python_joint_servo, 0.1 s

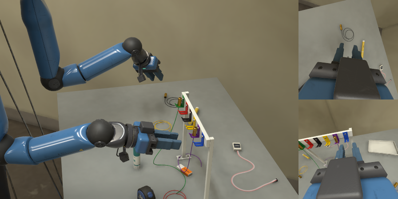R joints -3 -2 115 28 -42 -27, 610 -122 1130, 90 36 -26, 37 -93 0, 26. L joints 24 -2 116 -18 -82 54, 462 458 1016, 35 49 -80, 94 -24 26, 29. Torso joints 799. Base. Camera 721 -1187 1929, -15 84 -52, 98 18 0
right.servo_j([-0.044, -0.039, 2.008, 0.489, -0.736, -0.469])
right.gripper.move(0.026)
left.servo_j([0.415, -0.027, 2.019, -0.313, -1.430, 0.937])
left.gripper.move(0.029)
torso.move(0.799)
base.move(0.000, 0.000, 0.000)

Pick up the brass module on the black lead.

right.servo_j([-0.045, -0.039, 2.007, 0.488, -0.735, -0.468])
left.servo_j([0.557, 0.120, 1.813, -0.209, -1.480, 0.936])
